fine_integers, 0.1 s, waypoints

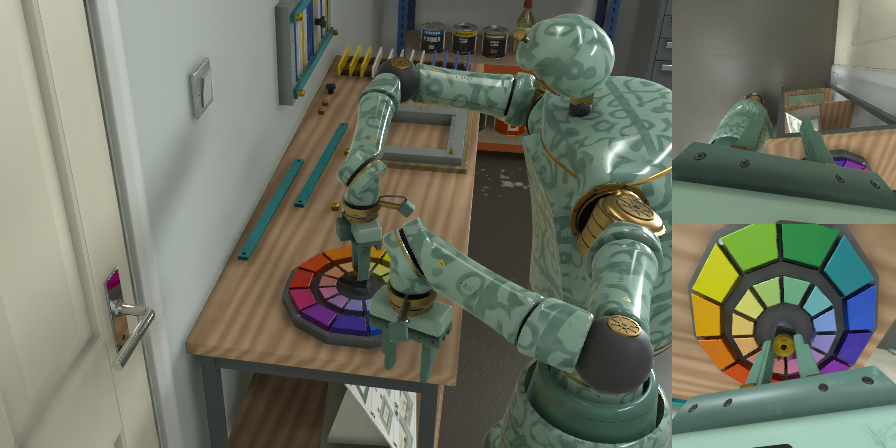R 495 -8 71, 0 0 -100, -27 96 0, 29. L 432 356 146, 0 0 -100, 87 -49 0, 48. Base. Camera 528 1282 973, 1 -85 -53, -100 -1 -1
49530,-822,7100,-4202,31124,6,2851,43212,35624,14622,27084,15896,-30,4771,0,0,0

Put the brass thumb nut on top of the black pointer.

49534,-766,6731,-4147,31123,55,1561,43194,35558,14692,27087,15895,-24,4771,-5,33,1
